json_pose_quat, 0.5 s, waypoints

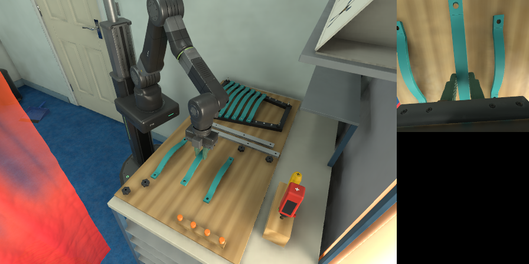R 592 -116 92, 1 0 -100, 95 30 0, 21. Base. Camera 1010 -538 745, -53 52 -67, 69 72 1
{"arm": {"position": [0.592, -0.116, 0.092], "rotation": [0.003, 0.592, 0.806, 0.001], "gripper": 0.021}, "base": [0.000, 0.000, 0.000]}

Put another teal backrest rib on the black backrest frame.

{"arm": {"position": [0.575, 0.070, 0.114], "rotation": [0.002, 0.591, 0.806, 0.000], "gripper": 0.000}}
